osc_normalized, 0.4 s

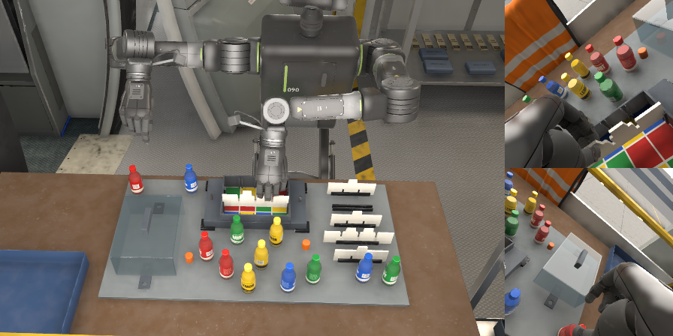R 400 -428 214, 6 0 -100, 100 0 6, 20, tips 15 23 125, 15 71 125, 6 44 75, -10 40 66, -22 39 60. L 493 -128 100, -2 -3 -100, -100 4 2, 0, tips 15 -39 124, 21 -54 124, 4 -53 124, -10 -40 66, -22 -39 59. Base. Camera 1336 -132 1087, -69 -2 -73, -3 100 0

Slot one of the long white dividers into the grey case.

[0.000, 0.000, 0.000, 0.000, 0.000, 0.000, 0.59, 0.000, 0.000, 0.000, 0.000, 0.000, 0.000, 0.000, 0.000, 0.000, 0.000, 0.000, 0.000, 0.000, 0.000, 0.000, 0.001, 0.000, -0.128, 0.000, 0.000, 0.000, 0.99, 0.000, 0.000, 0.000, 0.000, 0.000, 0.000, 0.000, 0.000, 0.000, 0.000, 0.000, 0.000, 0.000, 0.000, 0.000, 0.000, 0.000, 0.000]
